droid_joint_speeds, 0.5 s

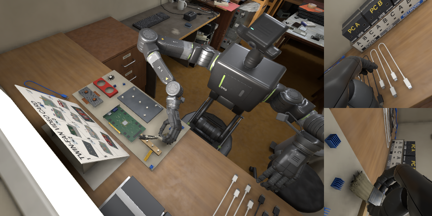R joints 121 51 -112 127 41 -39 10, 541 -103 858, 72 -11 -69, 18 98 2, 33, tips 16 23 124, 21 71 125, 4 70 125, -13 67 122, -28 68 109. L joints 99 73 -50 133 82 -98 55, 420 282 957, 0 0 -100, -100 0 0, 96, tips 15 12 123, 21 -106 124, 4 -106 125, -13 -107 122, -28 -104 102. Torso joints 141. Base. Camera 829 60 1531, -48 -33 -81, -66 75 9

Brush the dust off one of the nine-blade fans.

[-0.04, -0.03, 0.03, -0.03, -0.02, -0.01, 0.01, 0.82, 0.000, 0.002, -0.002, 0.000, 0.000, 0.000, 0.000, 0.000, 0.000, 0.000, 0.000, 0.000, 0.000, 0.000, 0.000, 0.00, 0.00, 0.00, 0.00, 0.00, 0.00, 0.00, 0.00, 0.000, 0.000, 0.000, 0.000, 0.000, 0.000, 0.000, 0.000, 0.000, 0.000, 0.000, 0.000, 0.000, 0.000, 0.000, 0.000, 0.000, 0.000, 0.000]
